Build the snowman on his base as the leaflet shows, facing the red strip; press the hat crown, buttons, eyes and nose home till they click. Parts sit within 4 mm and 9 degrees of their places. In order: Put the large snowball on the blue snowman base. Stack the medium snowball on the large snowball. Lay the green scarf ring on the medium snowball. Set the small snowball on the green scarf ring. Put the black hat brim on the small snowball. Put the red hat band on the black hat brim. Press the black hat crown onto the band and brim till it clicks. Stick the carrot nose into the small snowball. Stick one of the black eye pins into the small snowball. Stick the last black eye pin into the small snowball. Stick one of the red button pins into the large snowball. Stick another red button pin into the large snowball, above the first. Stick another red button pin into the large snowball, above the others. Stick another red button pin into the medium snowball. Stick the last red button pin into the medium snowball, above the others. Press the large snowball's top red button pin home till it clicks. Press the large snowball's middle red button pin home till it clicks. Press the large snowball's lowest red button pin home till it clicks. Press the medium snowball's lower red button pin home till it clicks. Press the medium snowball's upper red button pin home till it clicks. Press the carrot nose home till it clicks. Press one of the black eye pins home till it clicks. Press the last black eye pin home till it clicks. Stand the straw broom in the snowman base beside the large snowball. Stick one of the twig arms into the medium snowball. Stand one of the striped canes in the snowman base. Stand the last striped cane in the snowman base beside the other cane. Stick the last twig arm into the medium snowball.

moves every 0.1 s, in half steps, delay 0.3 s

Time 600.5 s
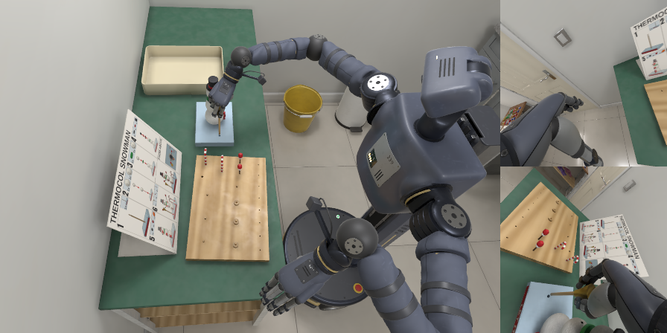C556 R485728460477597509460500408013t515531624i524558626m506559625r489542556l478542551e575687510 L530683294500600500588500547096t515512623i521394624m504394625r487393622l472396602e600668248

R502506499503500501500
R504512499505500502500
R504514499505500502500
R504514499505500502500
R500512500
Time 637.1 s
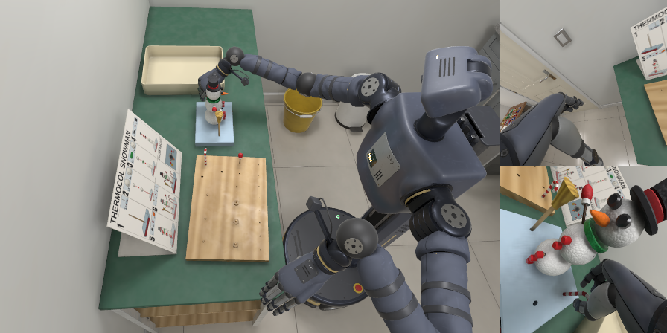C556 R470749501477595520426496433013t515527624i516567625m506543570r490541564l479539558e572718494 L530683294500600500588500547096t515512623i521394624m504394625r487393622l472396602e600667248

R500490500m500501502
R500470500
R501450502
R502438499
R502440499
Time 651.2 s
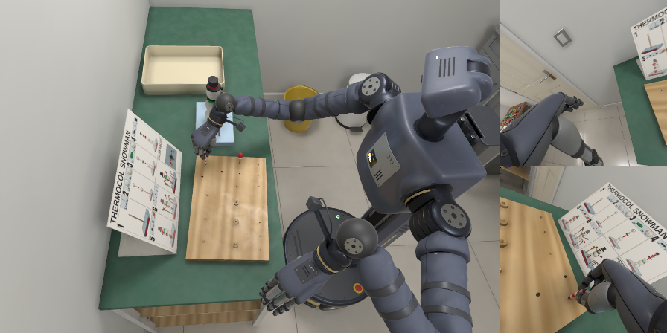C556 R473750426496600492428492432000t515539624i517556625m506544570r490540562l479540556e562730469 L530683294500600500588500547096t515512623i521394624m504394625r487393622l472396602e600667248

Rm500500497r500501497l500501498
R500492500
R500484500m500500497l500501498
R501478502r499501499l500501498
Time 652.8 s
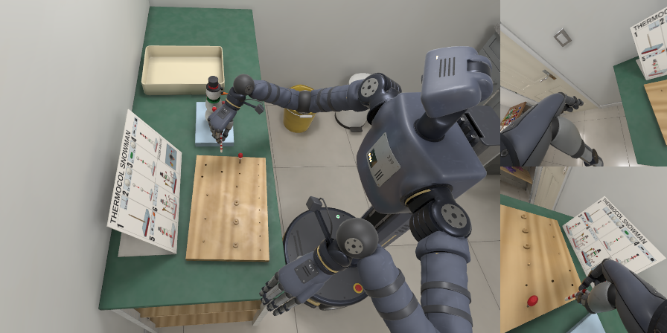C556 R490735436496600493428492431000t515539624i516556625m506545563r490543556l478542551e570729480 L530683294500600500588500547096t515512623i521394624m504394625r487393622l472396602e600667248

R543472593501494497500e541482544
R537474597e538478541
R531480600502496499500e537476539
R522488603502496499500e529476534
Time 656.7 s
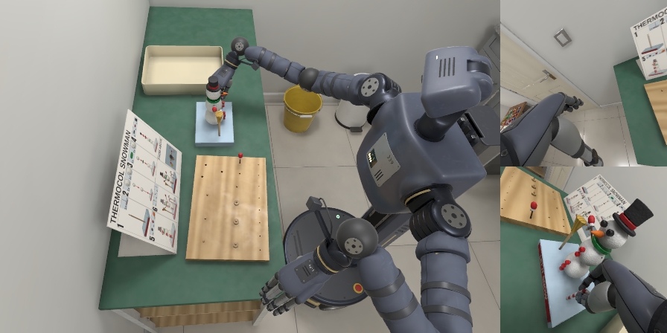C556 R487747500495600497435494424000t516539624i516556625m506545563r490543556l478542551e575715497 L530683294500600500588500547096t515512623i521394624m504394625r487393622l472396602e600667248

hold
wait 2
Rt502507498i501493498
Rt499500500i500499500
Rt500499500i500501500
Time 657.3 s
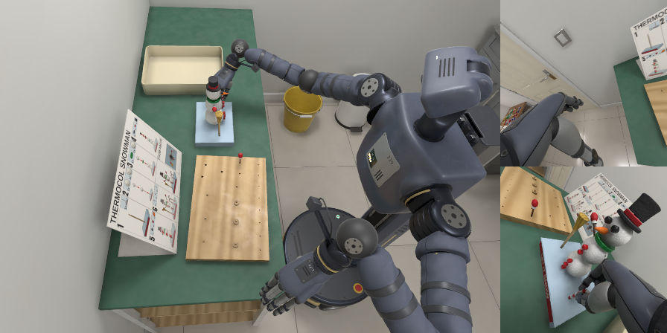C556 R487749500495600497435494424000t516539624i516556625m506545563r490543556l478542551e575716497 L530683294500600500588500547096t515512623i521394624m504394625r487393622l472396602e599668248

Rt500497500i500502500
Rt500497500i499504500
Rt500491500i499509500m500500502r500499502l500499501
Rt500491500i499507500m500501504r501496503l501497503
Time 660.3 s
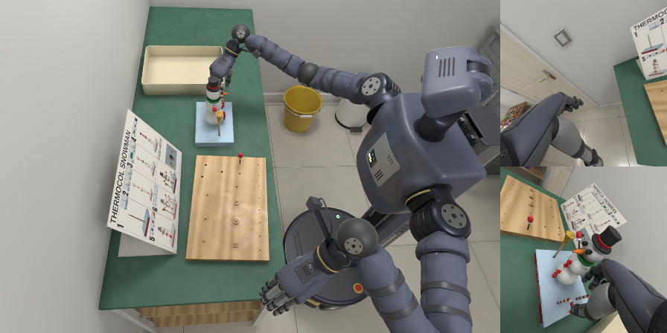C556 R487732500495600497435494424040t514512627i516585628m505549599r490540566l479539559e573710499 L530683294500600500588500547096t515512623i521394624m504394625r487393622l472396602e599668248

Ri503510497m501511499
Rt500499500i504510497
Ri505510497
Ri505511496
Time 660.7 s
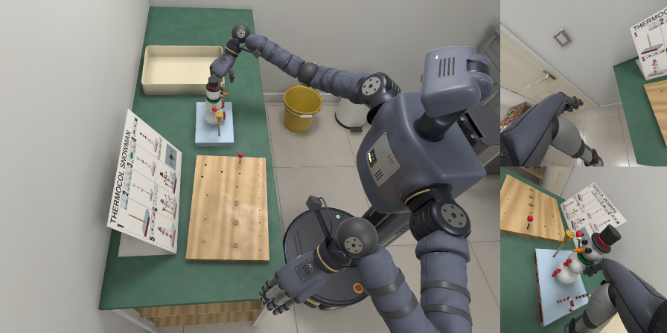C556 R487733500495600497435495424096t515489623i520600626m506604625r490540566l479539559e573710499 L530683294500600500588500547096t515512623i521394624m504394625r487393622l472396602e599668248

Ri506512495
Ri506512495
Ri507513494
hold
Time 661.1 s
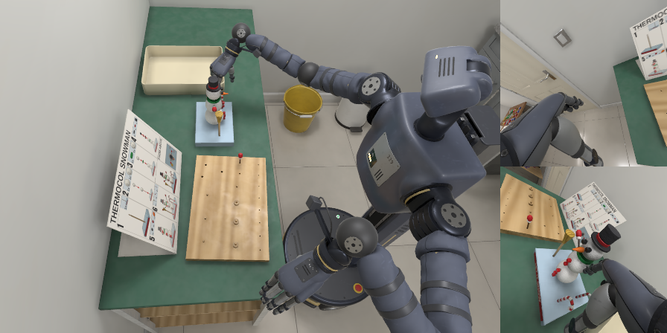C556 R487733501495600497435495425096t515488623i522601626m506606625r490540566l479539559e573710500 L530683294500600500588500547096t515512623i521394624m504394625r487393622l472396602e599668248

Ri507514494
Ri507515493
Ri507516493
hold
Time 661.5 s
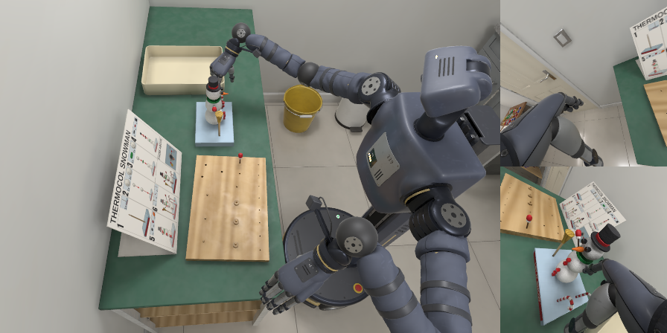C556 R487733501495600497434495425096t515488623i523602626m506606625r490540566l479539559e573710500 L530683294500600500588500547096t515512623i521394624m504394625r487393622l472396602e599668248

Ri507517492
Ri507517492
Ri507517492
Ri508518491
R510492487t500514501i502497499m500491500
R526478485t500518501i501490500m500487500
R550464484500490504500t500516501i500487500m500487500e536510516
R572450486502480510500t500514500i499487500m500488500e552512522
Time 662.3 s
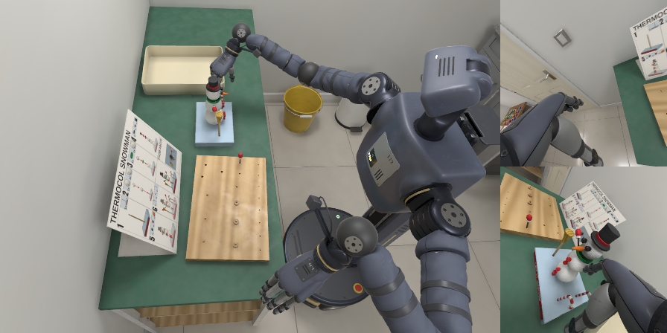C556 R487733501495600497434495425096t515488623i523604625m506606625r490540566l479539559e573710500 L530683294500600500588500547096t515512623i521394624m504394625r487393622l472396602e599668248

R586448479503472512500t500513500i499486500m500488500e558514522
R588454467503468514500t500512500i500486500m500488500e561514519 L500498504
R578466454502466516500t500504500i500487500m500488500e564508520
R567478441502466516500t500502500i500495500m500495500e555510513 L499502498
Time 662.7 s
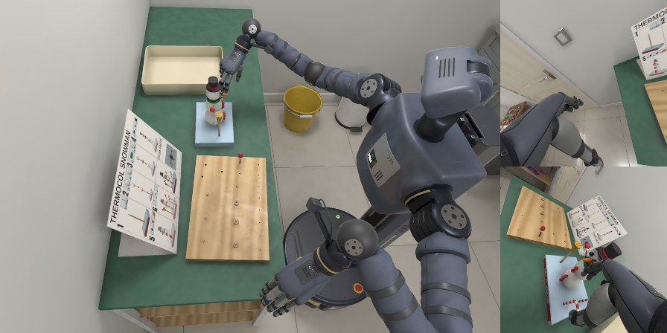C556 R498724497490599497442492419064t515510624i524588625m506589625r490540566l479539559e580712503 L530684294500600501588500547096t515512623i521394624m504394625r487393622l472396602e600668248

R557488432502464516500t500502500i500496500m500495500
R546496428502464516500m500497500e532516498 L501500497
R538504427502464516500t500501500i500499500m500499500e530510501
R533510426502466516500t500506500i500497500m500497500r500500499l500500499
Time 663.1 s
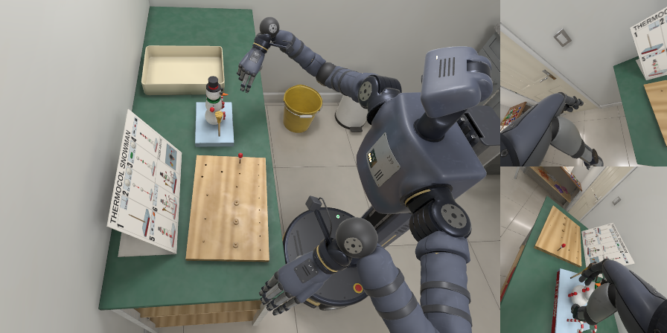C556 R514718487479598497464489407044t515517624i524575625m506577625r490540566l479539559e593715507 L530683294500600500588500547096t515512623i521394624m504394625r487393622l472396602e599668248

R526514425500466517500t500501500i500500501m500499500r500500501l501500500
R517518424500464517500t500506499i500497500m500496499r500500499l500500499
R513524424502464516500t500499500i500501500m500501500r500500501l500500501
R506528424503466518500
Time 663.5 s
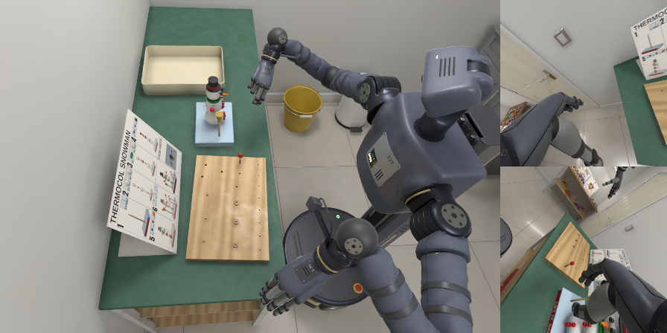C556 R521719471468594492491489401037t515521624i524572625m506573625r490540565l479539559e599718506 L530683294500600500588500547096t515512623i521394624m504394625r487393622l472396602e600667248

R500534425503466518500m500502501e485528474
R495538422503466518500e478528472
R485544420502466516500e472528468
R474548420502466516500
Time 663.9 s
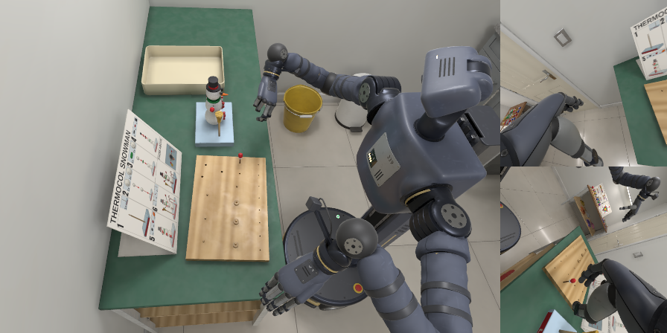C556 R523724455459590485518491402037t515521624i524573625m506573625r490540566l478539560e599723502 L530684294500600500588500547096t515512623i521394624m504394625r487393622l472396602e600667248

R461554425502470516500
R447558437501478513500
R445550455499486509500
R454536475
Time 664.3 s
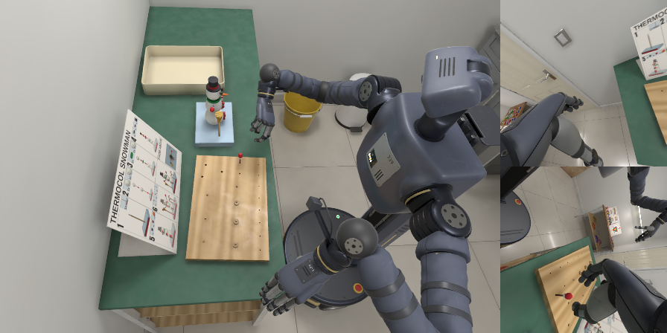C556 R519733438453585476542498409038t515521624i524573625m506574626r490540566l478539560e592729495 L530683294500600500588500547096t515512623i521394624m504394625r487393622l472396602e600667248

R470522490
R488508498
hold
hold
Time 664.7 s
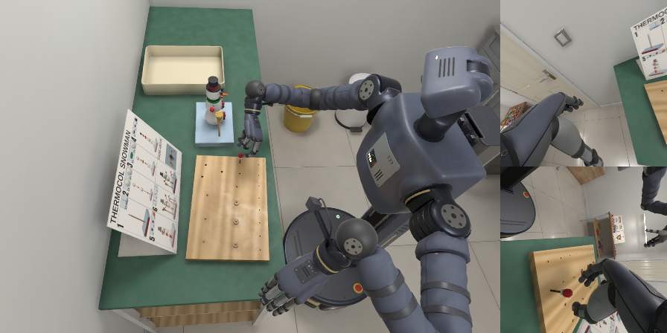C556 R508743429451582471550500413038t515521624i524573625m506574626r490540566l478539560e584732488 L530684294500600500588500547096t515512623i521394624m504394625r487393622l472396602e600667248

hold
hold
R501514502502500499500
R501528502
R501530502
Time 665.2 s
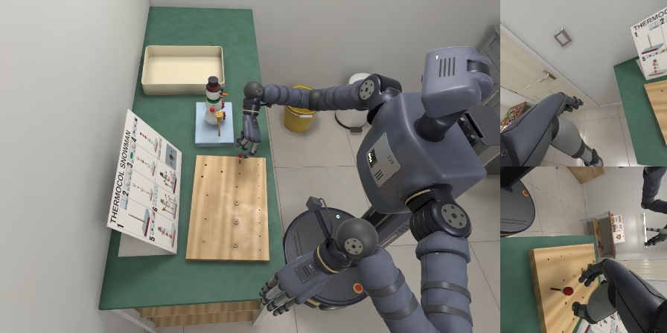C556 R508743429451582471550500413038t515521624i524573625m506574626r490540566l478539560e583732487 L530683294500600500588500547096t515512623i521394624m504394625r487393622l472396602e600667248

R501524502
R500518500e506510493
R500514500
R500508500
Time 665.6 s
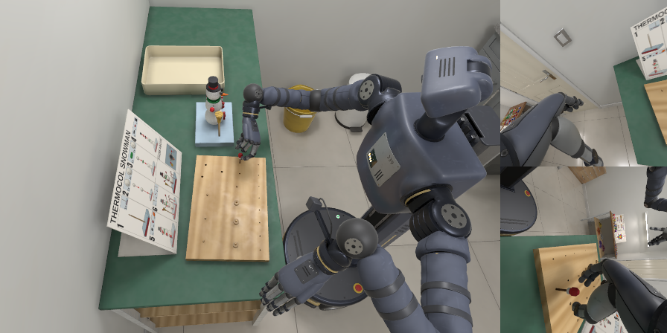C556 R508748429451583472550500413038t515521624i524573625m506574626r490540566l478539560e584733487 L530684294500600500588500547096t515512623i521394624m504394625r487393622l472396602e600667248

hold
hold
R502500499t500504500i500496500m500495500
Rt500505500i500495500
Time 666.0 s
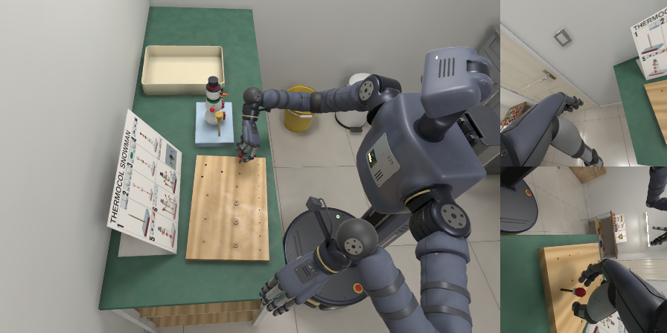C556 R507751429451583472550500413038t515521624i524573625m506574626r490540566l478539560e585735486 L530684294500600500588500547096t515512623i521394624m504394625r487393622l472396602e599668248

Ri500495500m500494500
Rt500504500i500495500m500494500
Rt500503500i500495500m500494500
Rt500503500i500495500m500494500
Rt500504500i500495500m500494500
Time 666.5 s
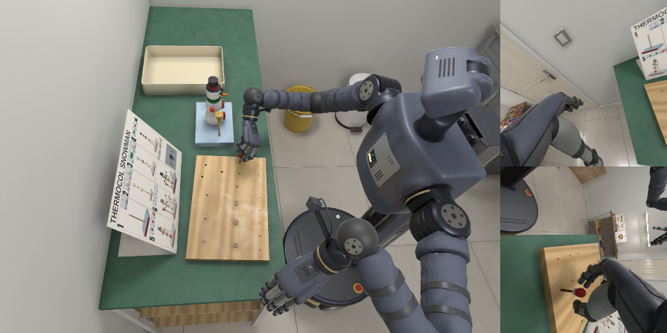C556 R508751429451583472550500413029t515525624i524569625m506569626r490540566l478539560e586735486 L530683294500600500588500547096t515512623i521394624m504394625r487393622l472396602e599668248

Ri500495500m500494500
Rt499504500i500495500m500494500
Rt499499500i500495500m500499499
Ri500495500
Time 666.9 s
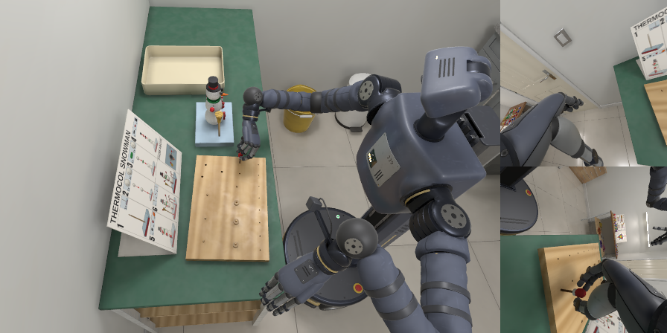C556 R508751429451583472550500413018t516529624i524563625m506561626r490540566l478539560e586735486 L530683294500600500588500547096t515512623i521394624m504394625r487393622l472396602e599668248

Ri500494500m500500499
Rt501507499i500499499m500496499r500500499l500500499
Rt501509498r500500497l501500498
Rt501508499l501500497
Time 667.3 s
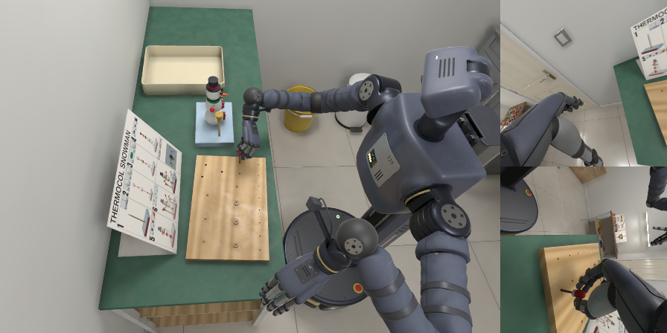C556 R508751429451583472550500413015t515528625i524557626m506559625r490540566l478539560e586735486 L530683294500600500588500547096t515512623i521394624m504394625r487393622l472396602e599668248

Ri499499500r500500497
Ri499498500m500496499r500500497l500501498
Ri499497499m499495498l500501498
Rr500501498
